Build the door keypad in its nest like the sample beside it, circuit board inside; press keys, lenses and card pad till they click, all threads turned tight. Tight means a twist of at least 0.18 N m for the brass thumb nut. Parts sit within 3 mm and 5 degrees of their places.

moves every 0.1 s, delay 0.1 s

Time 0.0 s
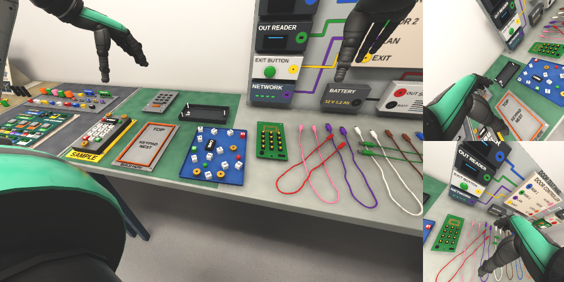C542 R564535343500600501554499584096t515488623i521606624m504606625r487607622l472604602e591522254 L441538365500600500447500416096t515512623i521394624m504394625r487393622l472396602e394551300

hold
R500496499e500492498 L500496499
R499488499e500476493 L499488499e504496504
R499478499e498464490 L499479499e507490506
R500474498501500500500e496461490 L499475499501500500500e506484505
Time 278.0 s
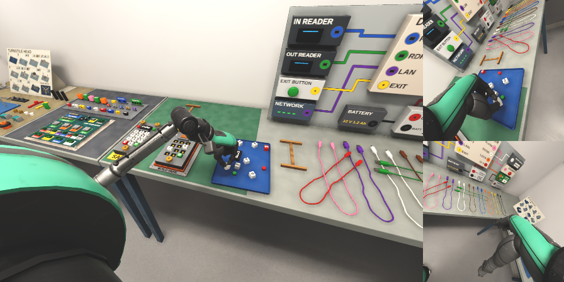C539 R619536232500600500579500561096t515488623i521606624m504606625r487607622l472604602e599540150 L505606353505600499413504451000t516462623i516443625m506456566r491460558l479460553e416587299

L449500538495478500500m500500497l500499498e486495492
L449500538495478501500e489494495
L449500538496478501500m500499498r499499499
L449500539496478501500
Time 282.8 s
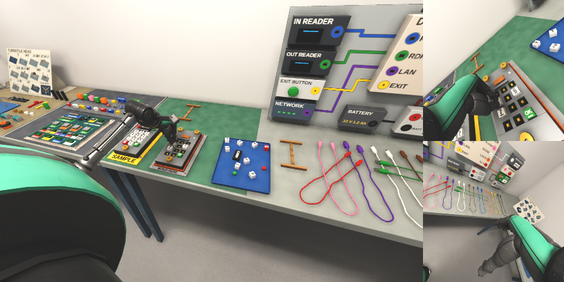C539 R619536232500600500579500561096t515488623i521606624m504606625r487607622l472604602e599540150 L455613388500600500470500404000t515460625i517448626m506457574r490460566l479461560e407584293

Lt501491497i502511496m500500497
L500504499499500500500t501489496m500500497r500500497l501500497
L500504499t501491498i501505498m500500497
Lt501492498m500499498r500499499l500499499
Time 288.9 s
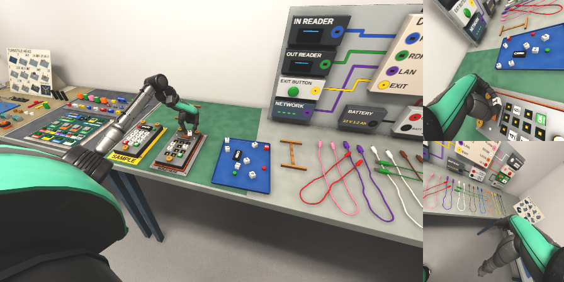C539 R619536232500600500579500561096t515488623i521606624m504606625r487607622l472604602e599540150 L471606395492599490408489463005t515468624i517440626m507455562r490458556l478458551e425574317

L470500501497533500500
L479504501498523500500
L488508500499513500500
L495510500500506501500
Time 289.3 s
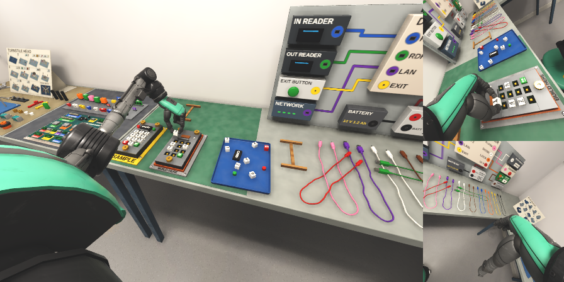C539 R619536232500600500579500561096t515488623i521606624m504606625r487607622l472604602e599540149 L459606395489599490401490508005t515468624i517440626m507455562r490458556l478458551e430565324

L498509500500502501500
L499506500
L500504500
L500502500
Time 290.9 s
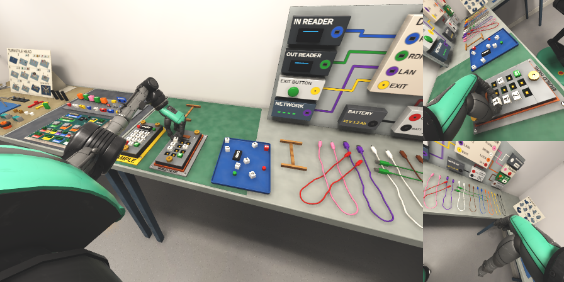C539 R619536232500600500579500561096t515488623i521606624m504606625r487607622l472604602e599540150 L459615394490599490402492516006t518468624i517440626m507455562r490457556l478458551e433565325

L498503499503500493500
L496503498505500490500t499489497i500511496
L496503498505500490500t500496499i500504499
L496503498503500493500t500501500i501500500
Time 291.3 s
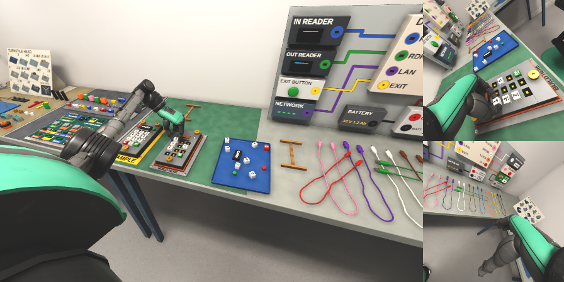C539 R619536232500600500579500561096t515488623i521606624m504606625r487607622l472604602e599540150 L458615394497600494401498516006t518468624i517440626m507455562r490457556l478458551e429568322

L498502499501500496500t501502500i501499500
L499500500t501503500i500499500
L499498500t501503500i500498500
L500495500t498498500i500504499m500501512r500503510l501503509
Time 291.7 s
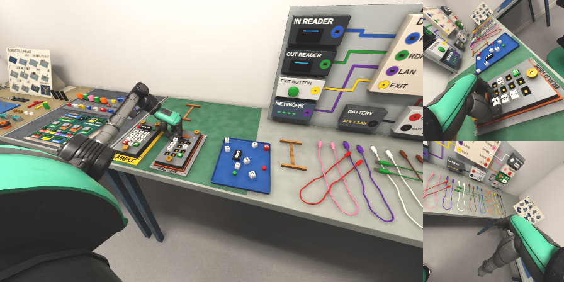C539 R619536232500600500579500561096t515488623i521606624m504606625r487607622l472604602e599540149 L458615393506600498401506516009t517470624i516438626m507455562r490457556l478458551e427570320

L500492501501500503500t498491498i501510497m500501510r500502509l501502507
L501492501502500506500t498486496i501515495m500500505r500501504l500501503
Lt499497500i500503500m499500503r500500503l500500502
L500499500t499501502i499498502
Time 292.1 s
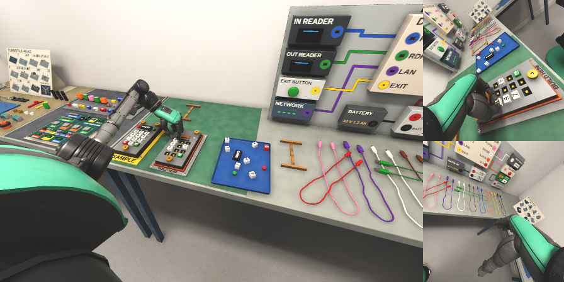C539 R619536232500600500579500561096t515488623i521606624m504606625r487607622l472604602e599540150 L457613394501600500401501516000t516464623i517447623m507456572r490459564l479461557e426569320

L499501500500500501500i499497502m500500503
Lt500498501i500502501l500500501
L500502500t500495500i500504500
L500504500t500494500i500504500
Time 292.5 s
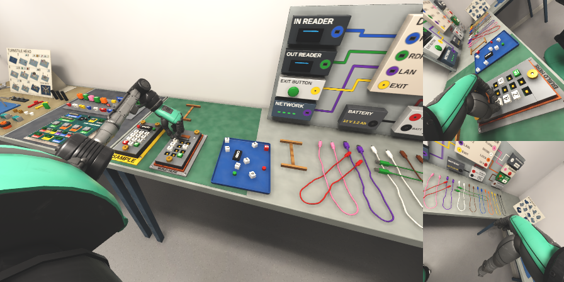C539 R619536232500600500579500561096t515488623i521606624m504606625r487607622l472604602e599540149 L457613394499600500401499516000t515464625i516445625m506456574r490460566l479461559e426569320

L500506500t500494500
L499507500t500496499i501505499
Lt501490496i502511496m500500498r500500498l500500498
Lt502485494i503516494m500500497r500500497l501500497
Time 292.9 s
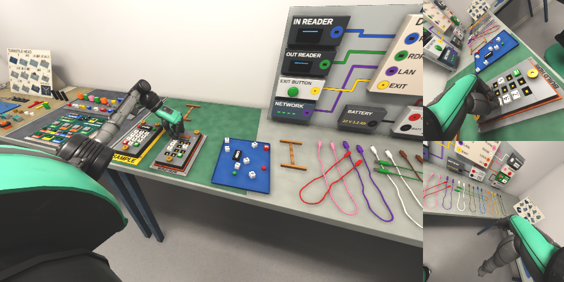C539 R619536232500600500579500561096t515488623i521606624m504606625r487607622l472604602e599540150 L457614394500600500401500516000t515460625i516448626m506456574r490460566l479461559e426570320

L499506500t502484494i503516493m500500497
Lm500500497r500500497l501499497
Li501515494m500500497l500500498
L499503499t500491497i499508497m500500499r500500499l500500499
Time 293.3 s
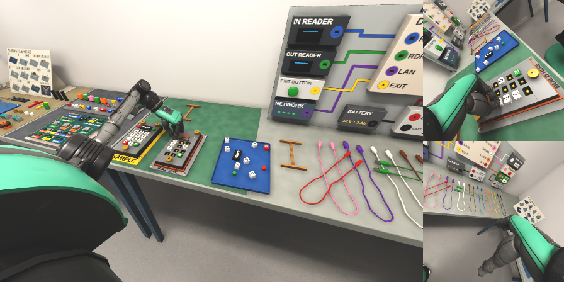C539 R619536232500600500579500561096t515488623i521606624m504606625r487607622l472604602e599540150 L458614394500600500401500516000t516460625i519450625m506456571r490460562l479461556e426570320

L499500500t500505499i498493500m500500503r500500502l500500502
L499496501t501514500i498482501m500500505r500501503l500501503
L501491501500499500500t501513500i498482500r500500502
L505482499500494499500r500500502l500500502
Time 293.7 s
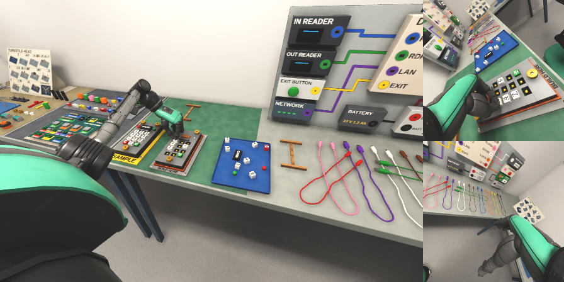C539 R619536232500600500579500561096t515488623i521606624m504606625r487607622l472604602e599540150 L457613394499600500401499516000t515464624i517445625m507456572r491460563l479461557e426569320

L512478497500488499500
L522486495501477500500r500500502
L532497494501467499500t500501500l500500501
L536504494501462498500
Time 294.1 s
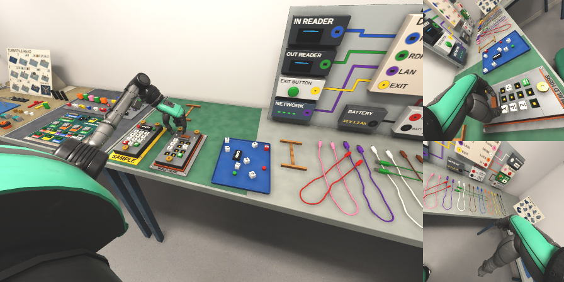C539 R619536232500600500579500561096t515488623i521606624m504606625r487607622l472604602e599540150 L462606393500600501400500497015t515474624i515432625m507456574r491460565l479461559e422572316

L537504494500461498500
L537504494500461498500
L538503494501461498500
L538503494501461499500
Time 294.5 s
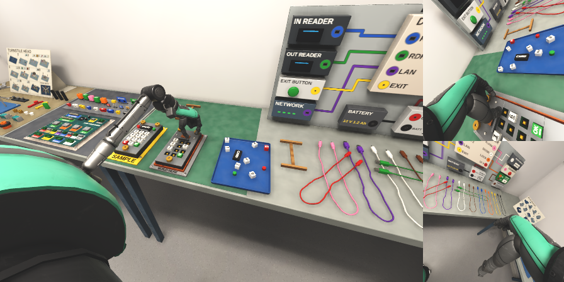C539 R619536232500600500579500561096t515488623i521606624m504606625r487607622l472604602e599540150 L477608391500600502417501444015t515474624i515432625m507456574r491460566l478461559e419581308

L537503494501461499500e526519496
L536503495501461499500e535520499
L536504495501461499500
L536504496501461499500
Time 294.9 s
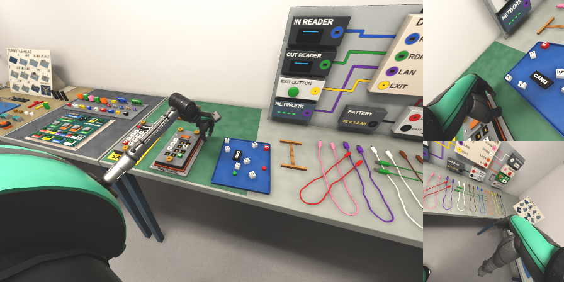C539 R619536232500600500579500561096t515488623i521606624m504606625r487607622l472604602e599540150 L491609389500600503454503411015t515474624i515432625m507456574r491460566l478461559e429589306

L536503496501462499500
L531506496501466500500
L524508497500473500500
L514510498500484500500
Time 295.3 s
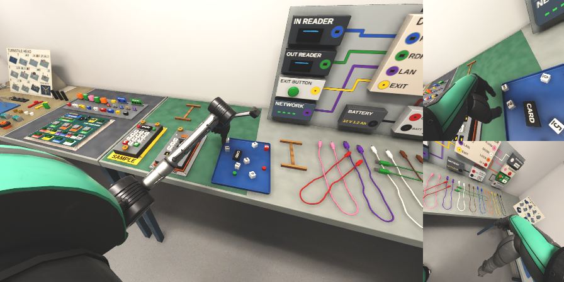C539 R619536232500600500579500561096t515488623i521606624m504606625r487607622l472604602e599540150 L508611387500600505513505401015t515474624i515432625m507456574r491460566l478461560e449593307

L505510499
L500508500500498501500
L499505500
L500502500500500500500
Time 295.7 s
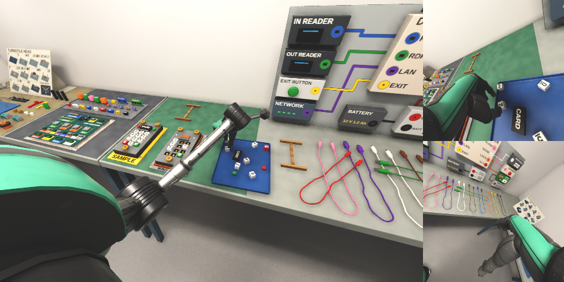C539 R619536232500600500579500561096t515488623i521606624m504606625r487607622l472604602e599540150 L511615386499600505527505404015t515474624i515432625m507456574r491460566l478461560e456593307

hold
hold
hold
L500506499500501500500
